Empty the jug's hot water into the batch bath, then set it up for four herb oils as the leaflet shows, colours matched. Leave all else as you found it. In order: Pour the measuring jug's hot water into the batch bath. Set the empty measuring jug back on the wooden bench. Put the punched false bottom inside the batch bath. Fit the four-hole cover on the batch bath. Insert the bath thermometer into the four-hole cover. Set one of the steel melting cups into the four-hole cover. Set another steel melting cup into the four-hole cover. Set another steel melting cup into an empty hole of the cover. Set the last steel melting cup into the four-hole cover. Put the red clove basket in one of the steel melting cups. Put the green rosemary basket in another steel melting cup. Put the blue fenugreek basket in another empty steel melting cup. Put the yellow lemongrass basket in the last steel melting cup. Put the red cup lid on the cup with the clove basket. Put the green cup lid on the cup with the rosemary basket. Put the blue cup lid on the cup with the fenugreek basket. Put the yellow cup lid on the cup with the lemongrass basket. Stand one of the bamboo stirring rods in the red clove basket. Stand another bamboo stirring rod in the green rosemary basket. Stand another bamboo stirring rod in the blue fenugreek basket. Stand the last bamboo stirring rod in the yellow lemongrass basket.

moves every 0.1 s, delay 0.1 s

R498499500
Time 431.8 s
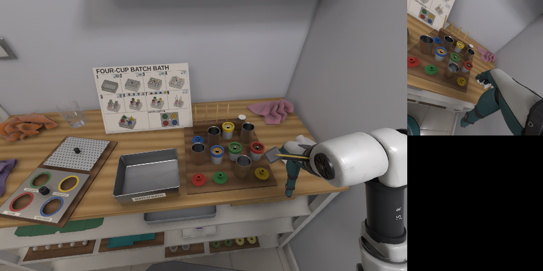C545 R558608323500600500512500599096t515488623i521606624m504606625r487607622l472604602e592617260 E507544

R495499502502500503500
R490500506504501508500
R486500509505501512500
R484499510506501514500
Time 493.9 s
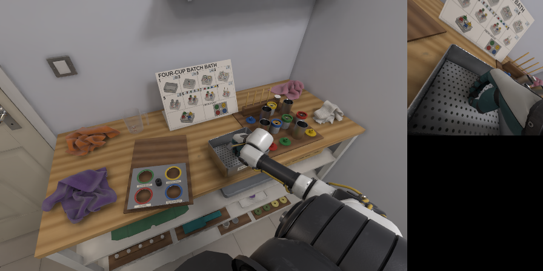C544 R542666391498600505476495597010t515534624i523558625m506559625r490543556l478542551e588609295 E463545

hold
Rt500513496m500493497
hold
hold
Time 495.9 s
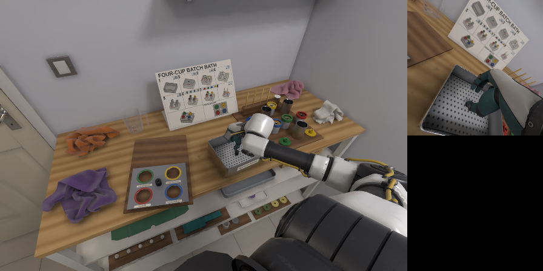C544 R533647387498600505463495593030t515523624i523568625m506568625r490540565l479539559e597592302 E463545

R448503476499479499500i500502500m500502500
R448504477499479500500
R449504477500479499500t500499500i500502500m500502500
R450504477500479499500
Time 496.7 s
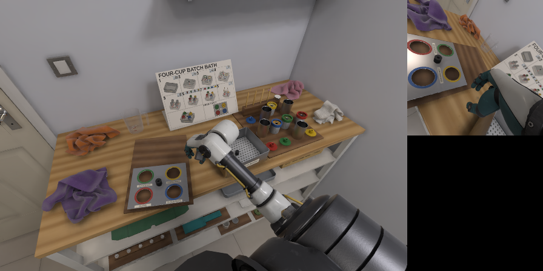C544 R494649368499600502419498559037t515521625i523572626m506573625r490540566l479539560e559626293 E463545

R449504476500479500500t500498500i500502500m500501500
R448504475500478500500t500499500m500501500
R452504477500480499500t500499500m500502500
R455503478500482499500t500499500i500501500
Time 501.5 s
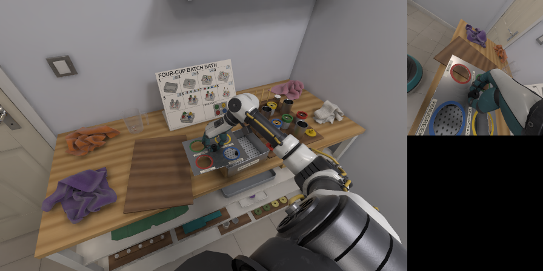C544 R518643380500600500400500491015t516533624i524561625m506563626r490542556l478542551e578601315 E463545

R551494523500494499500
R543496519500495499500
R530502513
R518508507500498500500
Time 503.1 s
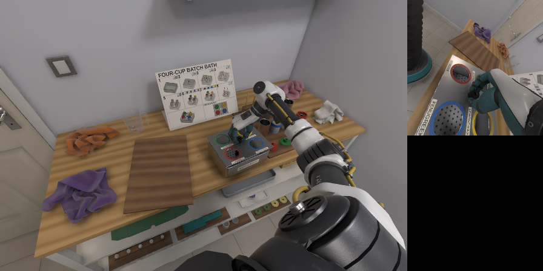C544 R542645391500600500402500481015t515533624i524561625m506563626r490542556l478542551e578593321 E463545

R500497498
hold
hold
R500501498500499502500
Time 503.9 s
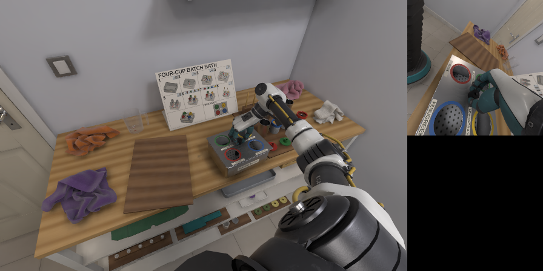C544 R543647391496600500402496480015t515533624i524561625m506563626r490542556l478542551e578594320 E463545

R499505498
R499502498
hold
hold
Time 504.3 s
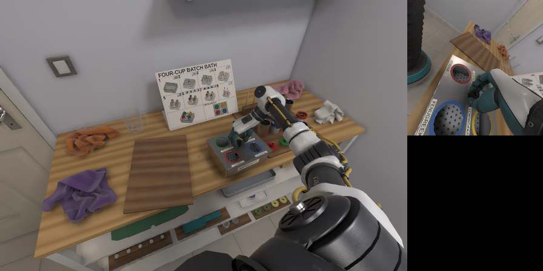C544 R543650391495600500402496479015t515533624i524561625m506563626r490542556l478542551e576595321 E463545

hold
hold
hold
hold
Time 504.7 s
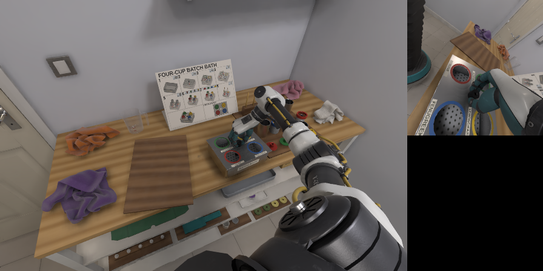C544 R543650391495600500402496479015t515533624i524561625m506563626r490542556l478542551e576595321 E463545

hold
R500498498t501509498i499495499m500494498r500501500
Rt500501500i500499500m500499500r500501500
Rt500498500i500502500m500502500r500499500
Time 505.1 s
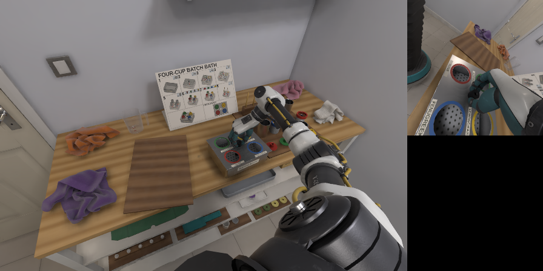C544 R543650391495600500402496479015t515532624i524561625m506564626r490542556l478542551e576595321 E463545

Rt500496500i500504500m500504500r500499500
Rt500491499i500510499m500509499r500499502l500499501
Rt500491500i500510500m500509499r500498503l500498504
Rm500505499r500499506l500499503
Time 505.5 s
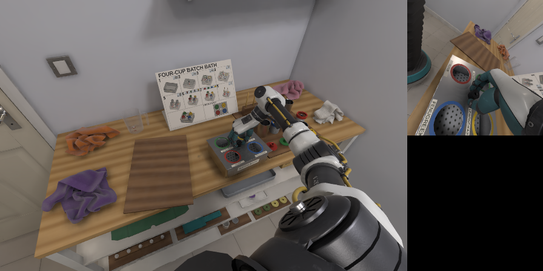C544 R543650391496600500402496479024t515528624i524565625m506568626r490541556l478542551e576595321 E463545

Ri499503500m500501500r500499504l501499505
R499493498t500493500i499505500m500504500
R499482498t500493500r500500502l500500503
R499472499t500491500i500508500m500508500r500500502l500500502
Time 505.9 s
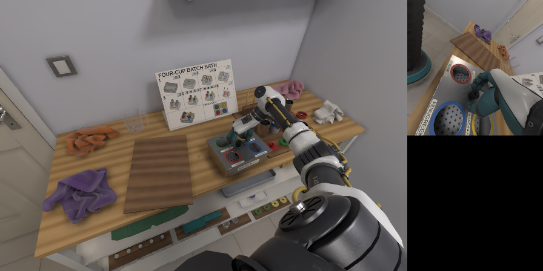C544 R543650391496600500402496479038t515520624i524573625m506574625r490540562l479540556e576595321 E463545

R500469499t500495500r500500502l500500502
R500476498r500500502
R499486498r500500502
R499495498
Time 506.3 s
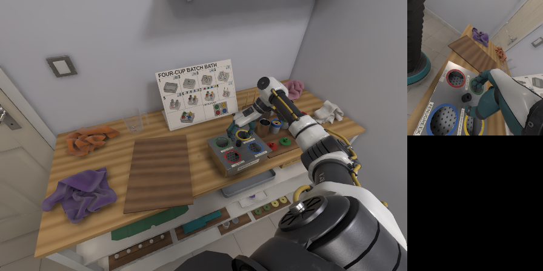C544 R543640391496600500402496479053t515513624i524581625m506581625r490540564l478540559e580590321 E463545

Rr500500501l500499501
hold
hold
B499499501
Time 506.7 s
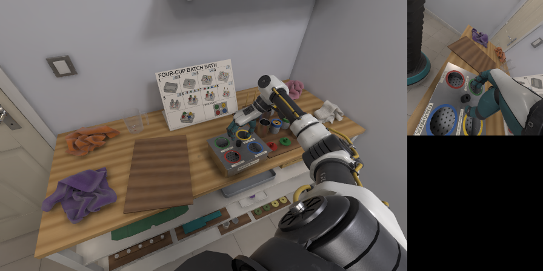C544 R543639391496600500402496479054t515512624i524581625m506581625r490540566l478539559e580590321 E463545

Rl501500500 B498497502
B497495503
B495492504
B494490505
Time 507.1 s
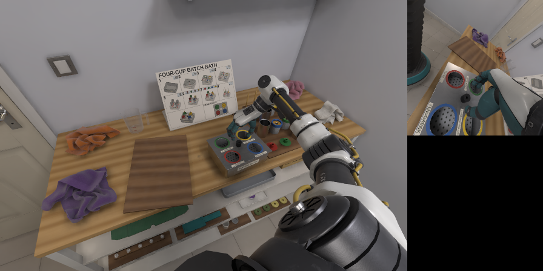C544 R543639391496600500402496479054t515512624i524581625m506581625r490540566l479539560e581590321 E463545

B492488507
B491486508
B490483510
B489481511
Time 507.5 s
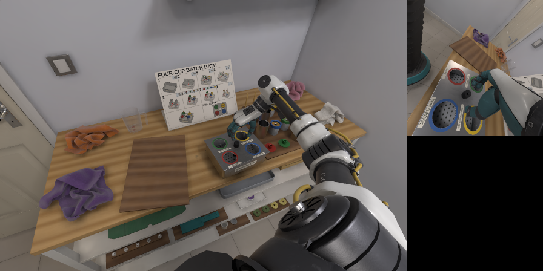C544 R543639391496600500402496479054t515512624i524581625m506581625r490540566l479539560e580590321 E463545

B487478512
B486477513
B485475513
B484473515
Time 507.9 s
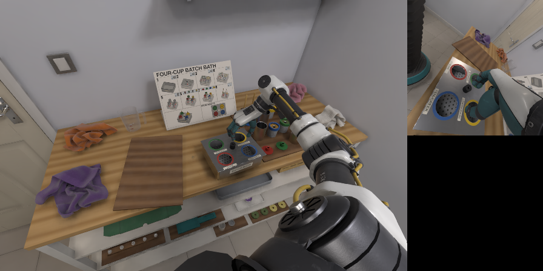C544 R543639391496600500402496479054t515512624i524581625m506581625r490540566l479539560e580590321 E463545

B483472516
B482470517
B481469517
B480467518
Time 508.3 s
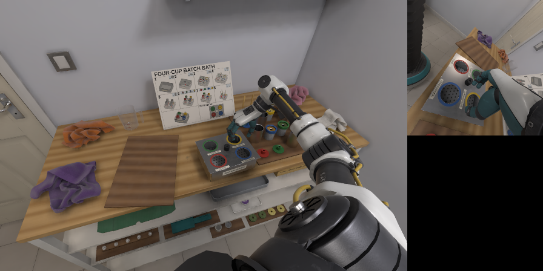C544 R543639391496600500402496479054t515512624i524581625m506581625r490540566l479539560e580590321 E463545

B480466519
B479464520
B478464520
B478463521
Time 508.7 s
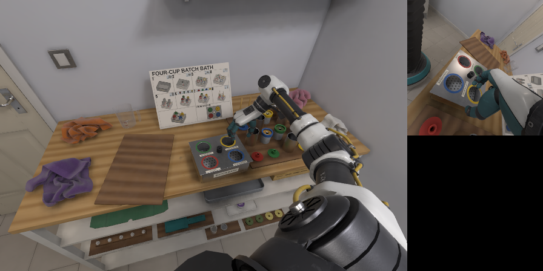C544 R543639391496600500402496479054t515512624i524581625m506581625r490540566l479539560e580590321 E463545

B478462521
B477461522
B477462521
B477462522
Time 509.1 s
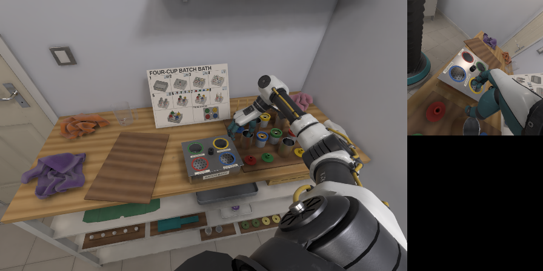C544 R543639391496600500402496479054t515512624i524581625m506581625r490540566l479539560e582590322 E463545

B477461522
B477461522
B477461521
B477461521
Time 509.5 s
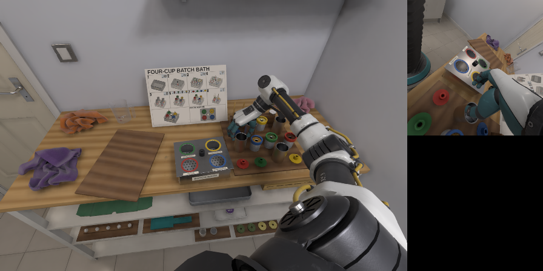C544 R543639391496600500402496479054t515512624i524581625m506581625r490540566l479539560e580590321 E463545

B477462521
B478463521
B478463521
B479464520
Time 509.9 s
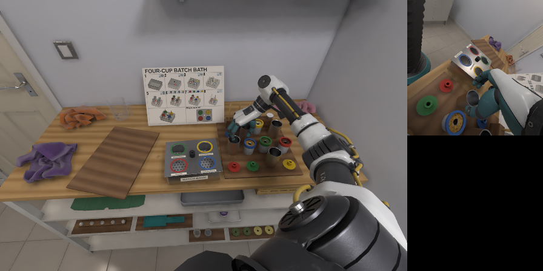C544 R543639391495600500402495479054t515512624i524581625m506581625r490540566l479539560e580590321 E463545

B479465519
B480466519
B481467519
B481469518
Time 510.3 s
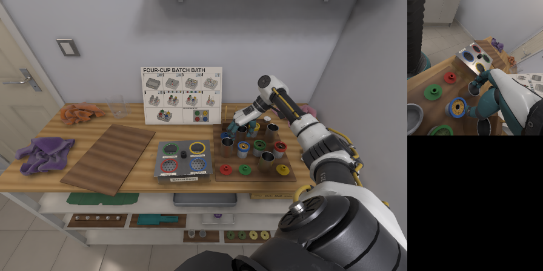C544 R543639391495600500402496479054t515512624i524581625m506581625r490540566l479539560e580590321 E463545

B482470517
B483472515
B484474514
B485476513
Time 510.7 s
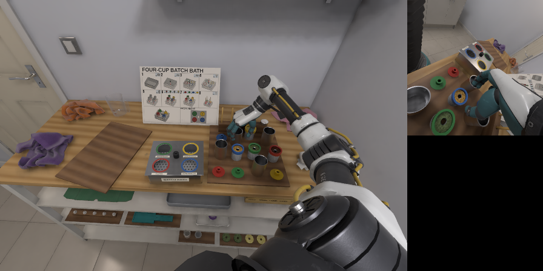C544 R543639391495600500402496479054t515512624i524581625m506581625r490540566l479539560e581590322 E463545

B487478513
B488479512
B489482510
B490484509
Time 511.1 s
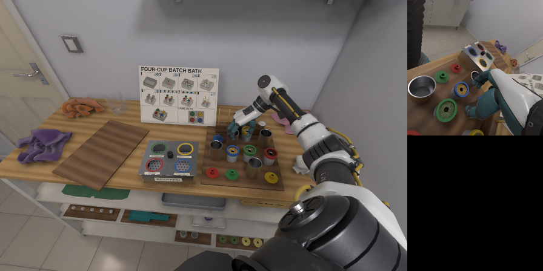C544 R542639391495600500402496479054t515512624i524581625m506581625r490540566l479539560e580590321 E463545

B492486508
B493488507
B494491505
B495493504
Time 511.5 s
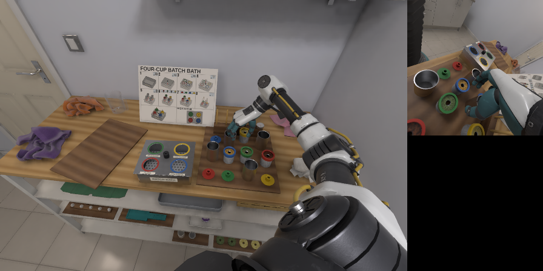C544 R542639391495600500402495479054t515512624i524581625m506581625r490540566l479539560e580590321 E463545

B497495503
hold
hold
hold
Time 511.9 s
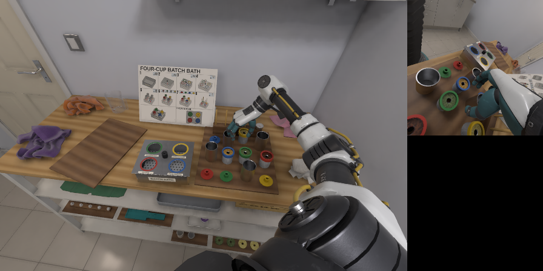C544 R542639391495600500402495479054t515512624i524581625m506581625r490540566l479539560e580590321 E463545

hold
hold
R501498499500501500500
R504494502500505500500
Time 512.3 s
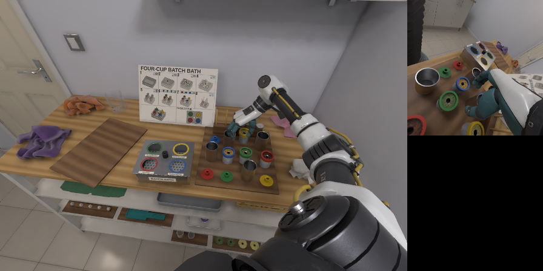C544 R543639391496600500402496479054t515512624i524581625m506581625r490540566l479539560e580590321 E463545

R507490506500510500500
R511488510500515499500
R513489513500519499500
R514491514500521499500
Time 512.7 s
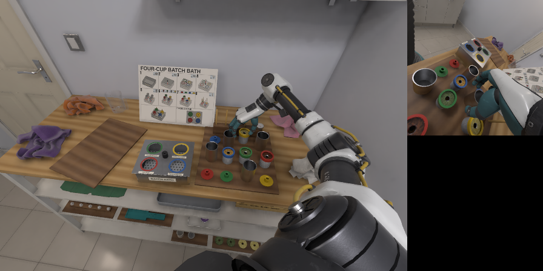C544 R545636394496600500401496491054t515512624i524581625m506581625r490540566l479539560e583587321 E463545

R514492514500521500500
R514492514500521500500
R514492514500521500500
R513492513500521499500
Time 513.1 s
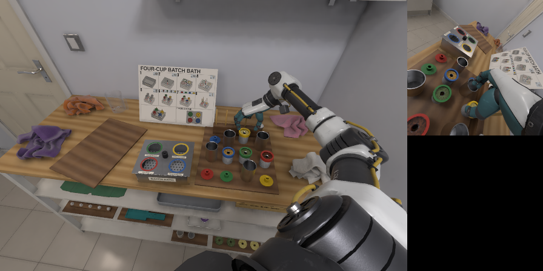C544 R552633401496600500403496523054t515512624i524581625m506581625r490540566l479539560e589581319 E463545

R513492513500521499500
R513492513500521499500
R513492513500521500500
R513492513500521500500
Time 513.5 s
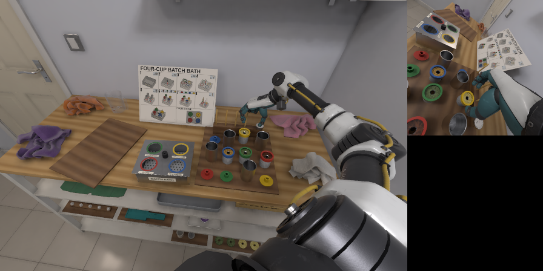C544 R556631406497600501411498546054t515512624i524581625m506581625r490540566l479539560e592577317 E463545

R514492513500521499500
R513492513500520499500
R513492513500521499500
R513492514500521499500
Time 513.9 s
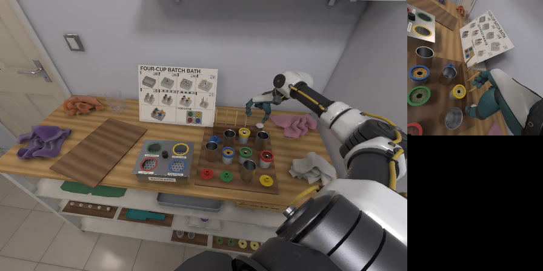C544 R562629411498600501428498569054t515512624i524581625m506581625r490540566l479539560e594574317 E463545

R513492513500521499500
R513493513500521499500
R514496513500521499500
R514510513500520500500
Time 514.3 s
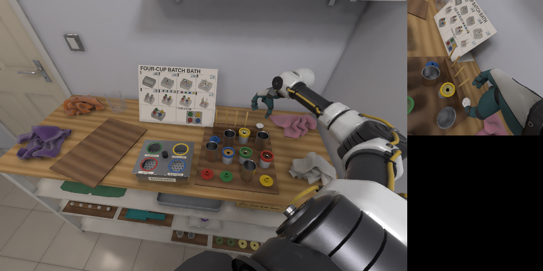C544 R568626417499600501451499587054t515512624i524581625m506581625r490540566l479539560e593576317 E463545

R513525513500518500500
R507538508500512499500
R502541503500506499500
R500536500
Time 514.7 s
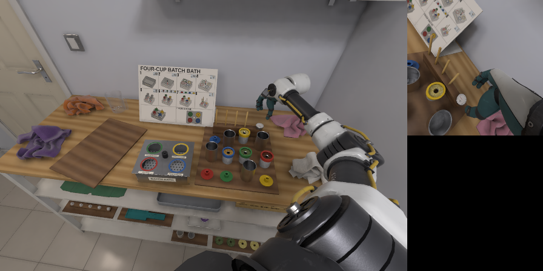C544 R573635423499600500472500596054t515512624i524581625m506581625r490540566l479539560e585587319 E463545

R500526499
R499513498
hold
hold
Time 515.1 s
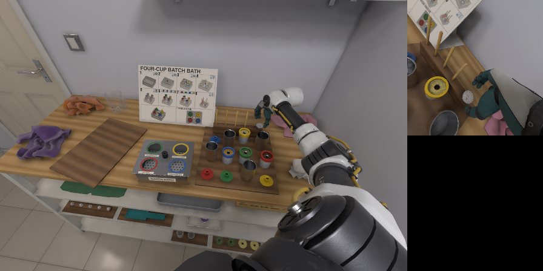C544 R573647423500600500474500597054t515512624i524581625m506581625r490540566l479539560e580593319 E463545

hold
hold
hold
hold
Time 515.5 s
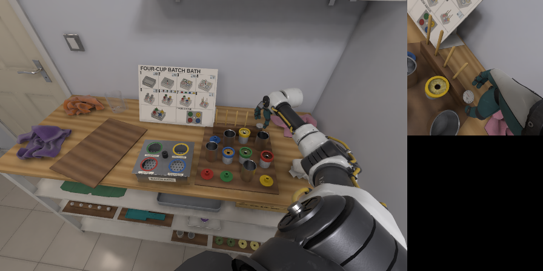C544 R573647423500600500474500597054t515512624i524581625m506581625r490540566l479539560e580593319 E463545

R500505498t500503500i500498500m500499500
R500512498t500508500i500496500m500496500r500501498l500501498
R499517498t500503500i500499500m500499500r499500500l500501500
R498514498t500508499i500496500m500496499r500500499l500500499
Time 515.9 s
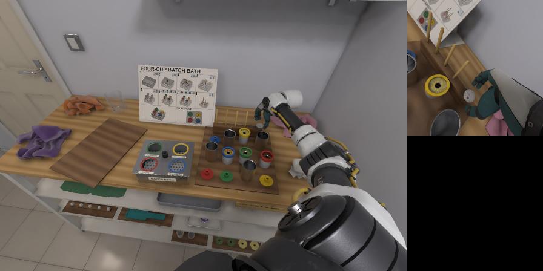C544 R573649423500600500474500597050t515515624i524580625m506580625r490540565l479539559e579594319 E463545

R498508498t500502500i500498500m500499500r500500501l500499501
Rt500508499i500495500m500496499r500500499l500500499
Rt500497500i500499500m500499500r500500501l500500501
Rt500503500i500495500m500496500
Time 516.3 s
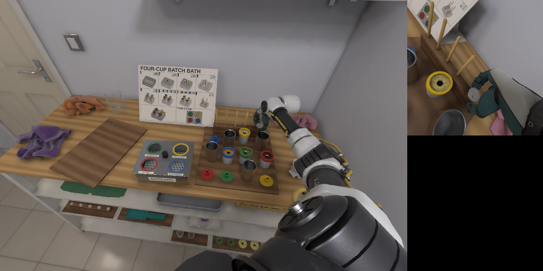C544 R573654423500600500474500597041t515521624i524576625m506577625r490540565l479539559e576596319 E463545

Rt500502501i500495500m500496501
Rt500503501
Rt500503500i500495500m500496500
Rt500499500i500501500m500495500
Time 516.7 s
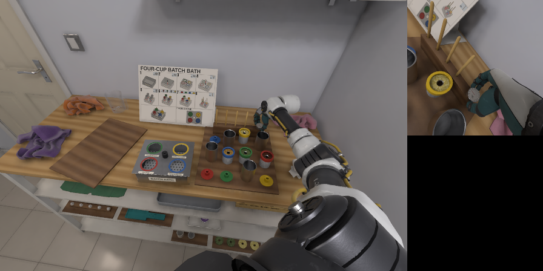C544 R573654423500600500474500597034t515523625i524571625m506573625r490540566l479539560e576596320 E463545

Ri500501500m500495500
Rt500502500i500498500m501500500
Rt500510498i499494499m500498499r500500499l500500499
Rt501515497i499492499m500496498r500500497l501500497
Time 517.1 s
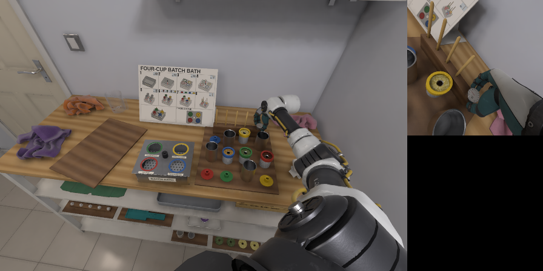C544 R573654423500600500474500597035t515521625i524571626m506570626r490540566l479539560e576596320 E463545

Rt501512498i499495499
R499496498t501512497i499494498m500495498r500500497
R499483498r500500497l501500497
R499467498
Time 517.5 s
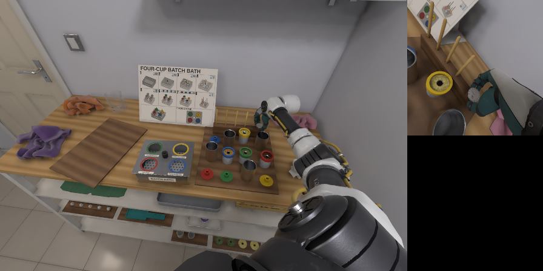C544 R573653423500600500474500597031t515524624i523570625m506570625r490540563l479539557e577596319 E463545

R500451498r500500497
R498444497r500500497l500500498
R490442494500499500500
R479447489500498500500
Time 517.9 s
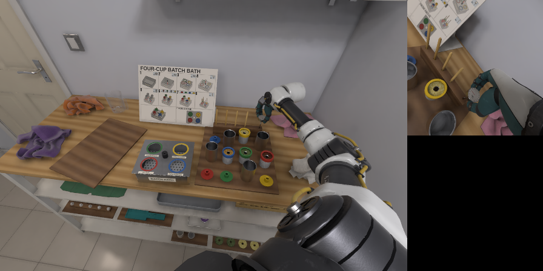C544 R573638423500600501474499597031t515524624i523570625m506570625r490540560l479539554e584589319 E463545

R465461483500495500500r500501498l500501498
R454475479499494500500t501513497i500493499m500494498
R448490476499493500500t501515497i500492499
R446496475500493500500t501517496i499491499m499493498r499501499l500501499
